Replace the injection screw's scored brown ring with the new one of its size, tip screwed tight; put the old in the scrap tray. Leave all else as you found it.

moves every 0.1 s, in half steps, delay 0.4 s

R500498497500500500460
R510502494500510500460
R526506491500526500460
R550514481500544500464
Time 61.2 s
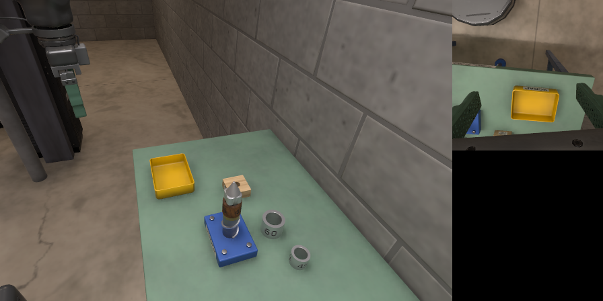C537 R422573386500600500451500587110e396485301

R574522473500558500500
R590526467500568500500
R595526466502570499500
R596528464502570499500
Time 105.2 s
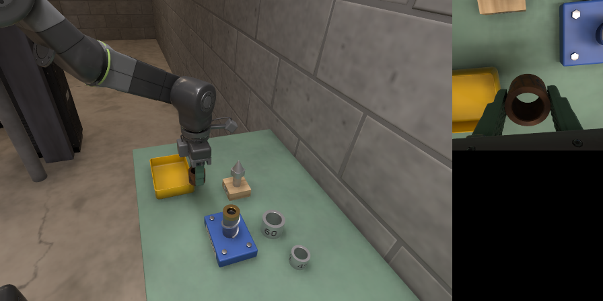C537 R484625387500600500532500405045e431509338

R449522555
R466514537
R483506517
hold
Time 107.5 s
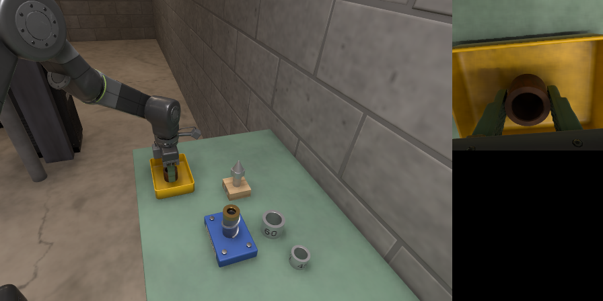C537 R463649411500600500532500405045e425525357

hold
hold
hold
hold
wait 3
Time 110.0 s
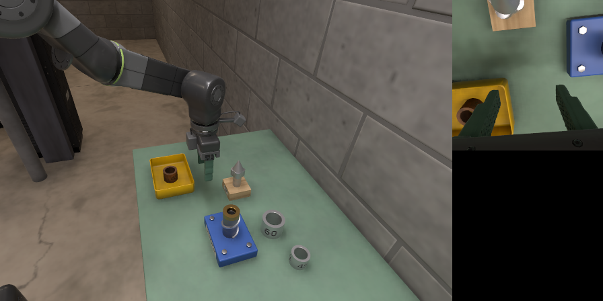C537 R499621383500600500530500405064e438511335

R584498432499502498500
R584498432
R584498432500502500500
R586500431502504499500
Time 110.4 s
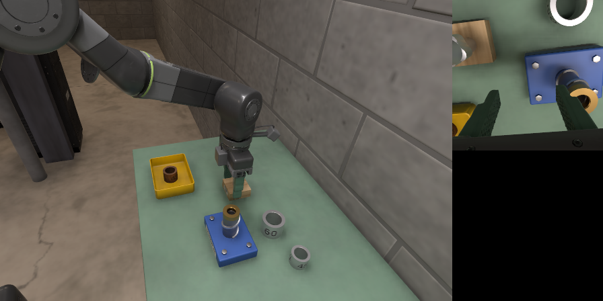C537 R515621370499600500530500404064e448513329

R583504431
R583512434
R578526438499502498500
R562548449
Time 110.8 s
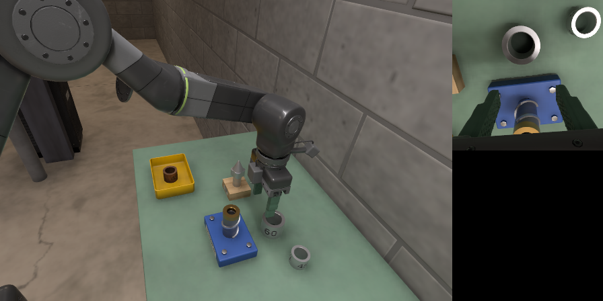C537 R534621356499600500528500404064e459518323

R541560465
R520558483500500500500
R503546495
R497526500
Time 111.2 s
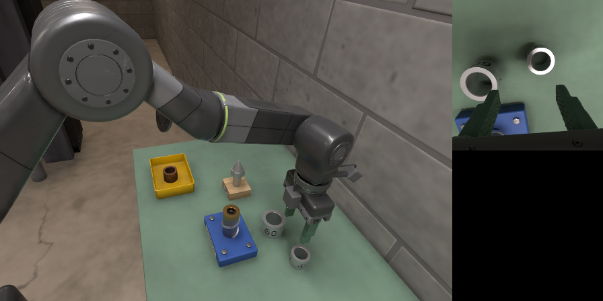C537 R550627343500600500526500404064e470527319

hold
hold
hold
hold
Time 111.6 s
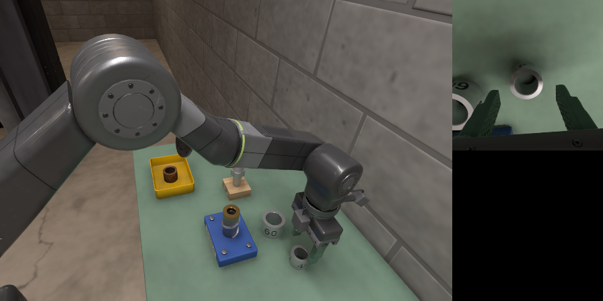C537 R553637341499600500526500404064e475533319

hold
R497498503
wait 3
R497510500
R497524500
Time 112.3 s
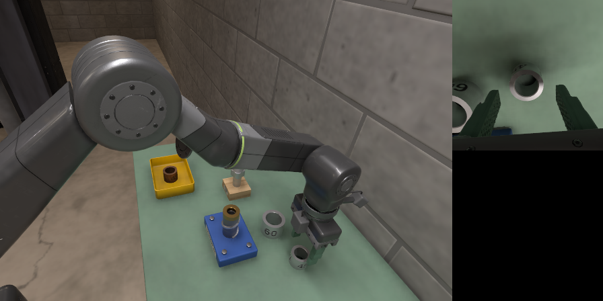C537 R553637341500600500526500404064e475533319

R499540498
R500548500
R500544500
R500530500
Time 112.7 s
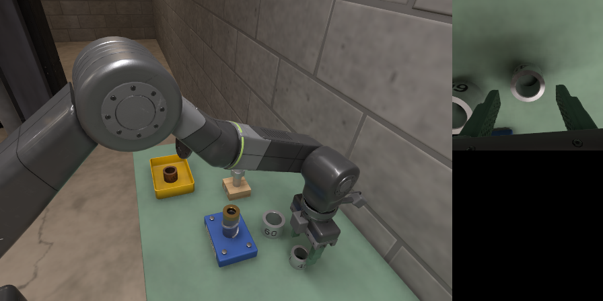C537 R552640341500600500526500404064e475534320

R497516500
hold
hold
hold
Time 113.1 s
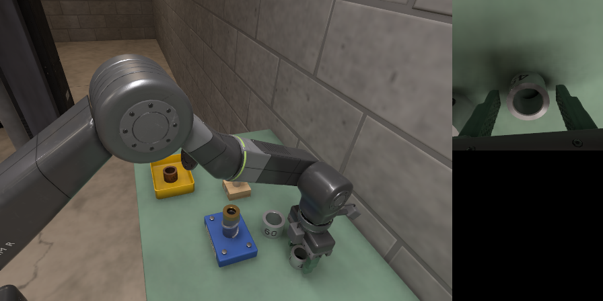C537 R553649341500600500526500404064e478539321

R499498498500500500460
R499498498500500500460
R499498498500500500460
R499498498500500500460
R499498498500500500490
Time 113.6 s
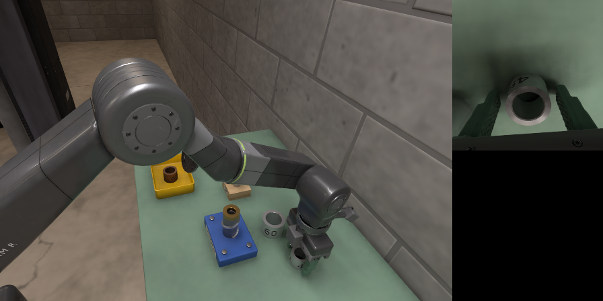C537 R553650341500600500526500404064e478540321

R499498498500500500490
R497498500500500500490
hold
hold
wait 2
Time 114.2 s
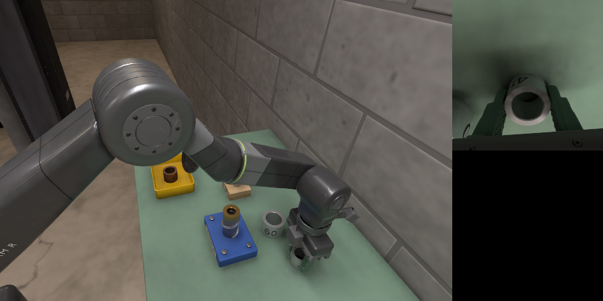C537 R553650341500600500526500404045e478540321

R500480500
R500456500
R497426500
R490408501
R468406509
R445418519500498500500
R423436527500496500500
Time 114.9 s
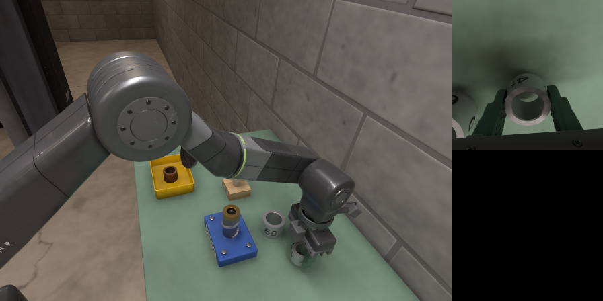C537 R553642341499600500526500404045e476535320

R410452530500496500500
R401464533500496500500
R398472532500496500500
R398476532500496500500
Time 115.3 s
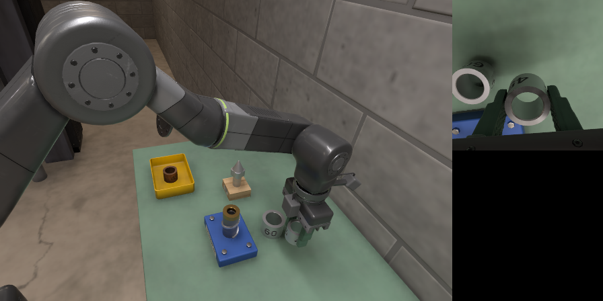C537 R542625345500600500528500404045e465521319

R406476532500496500500
R426480524500496500500
R449486515500496503500
R476494505
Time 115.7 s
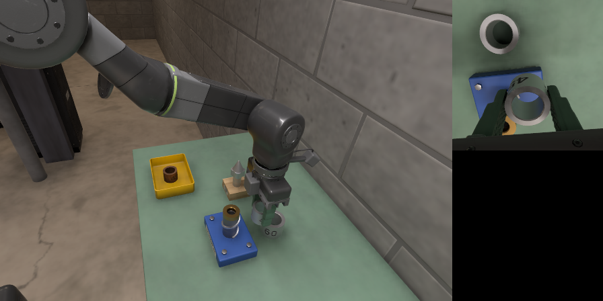C537 R522619352501600500530500405045e450509320

R491496502
hold
hold
hold
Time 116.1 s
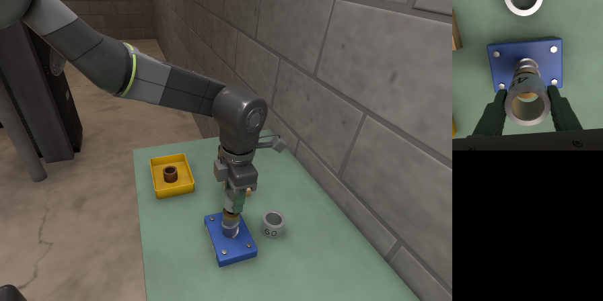C537 R510616356500600500533500406045e443505320

hold
R500498497
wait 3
R497510497
R497522497
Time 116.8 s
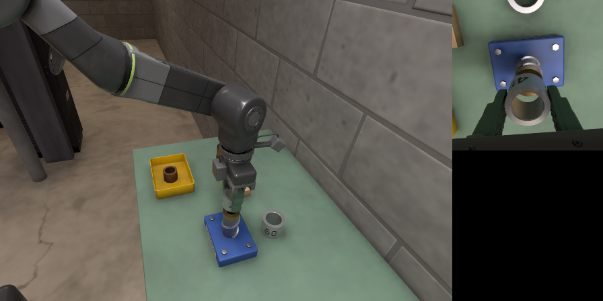C537 R510616356499600500533500406045e443505320

R497526497
R499520498
hold
R499500498
hold
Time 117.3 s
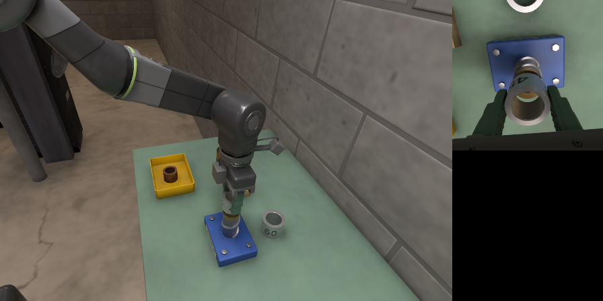C537 R510620356499600500533500406045e445506321

hold
R499500498502500499515
hold
hold
hold
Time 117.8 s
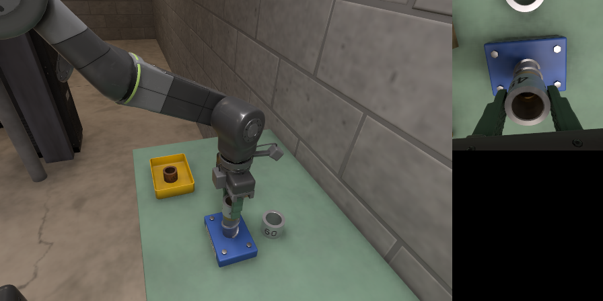C537 R510622356499600500533500406045e445507321

hold
hold
hold
hold
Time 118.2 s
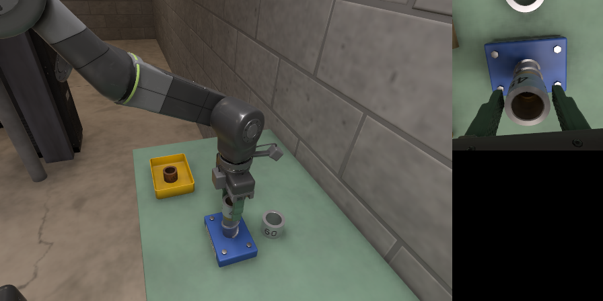C537 R510622356500600500533500406060e445507321

R499478498
R499454498
R500430506
R500420518
R506436553
R511464583
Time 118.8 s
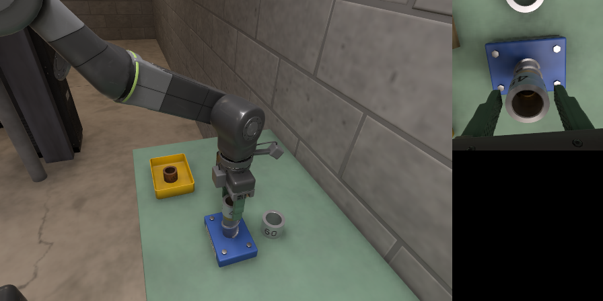C537 R510617356500600500533500406060e443505320

R514494604498500501500
R515510612
R512526611
R512538606
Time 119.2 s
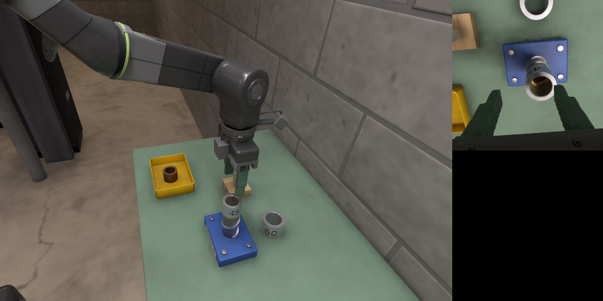C537 R511605366500600500533500406060e441505322

R510556591
R509574574
R505588543
R502590514
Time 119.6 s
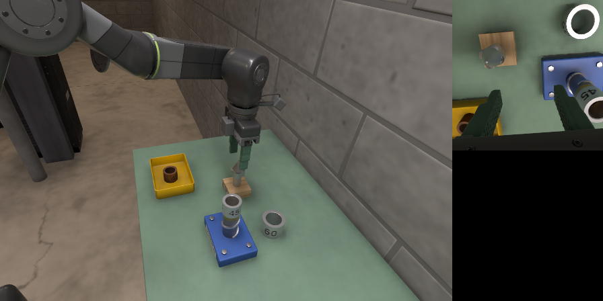C537 R515610390500600499533500406060e446518337

R500572497
R499550496
R499524496
hold
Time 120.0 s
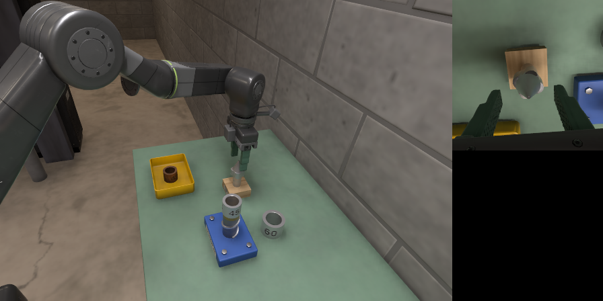C537 R516627401499600499533499405060e451531347

hold
R499498498
R499498498500500500460
R499498498500500500460
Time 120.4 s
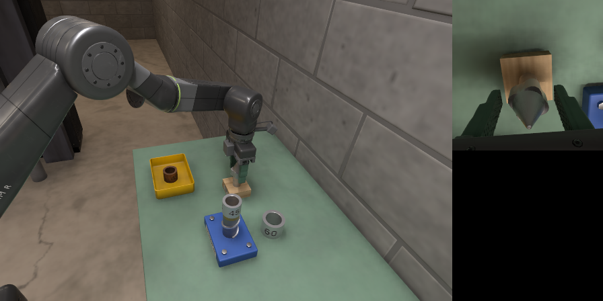C537 R516634400500600500533500406060e452534348

R500498497500500500460
hold
R500498497502500499460
R499498498502500499490
R499498498500500500490
R499498498500500500490
